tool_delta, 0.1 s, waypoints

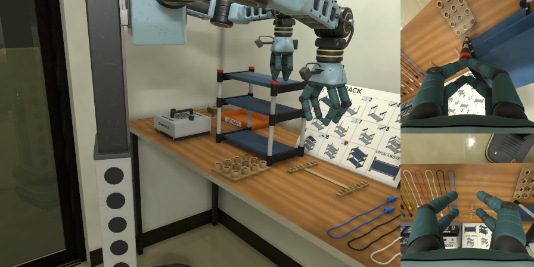R 302 236 861, 0 100 0, -57 0 82, 32, tips 19 -24 131, 19 24 131, -19 24 131, -19 -24 131. L 270 199 1219, 1 100 0, -6 0 100, 0, tips 19 7 127, 19 -4 127, -19 -6 128, -19 5 128. Base. Camera 1297, 0 31 95, 100 -1 0

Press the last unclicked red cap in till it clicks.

R497499501500501501500i500500500m500500500r500499500 L497501493500500500500t500480488i500532477m500534474r500466473 B500500500
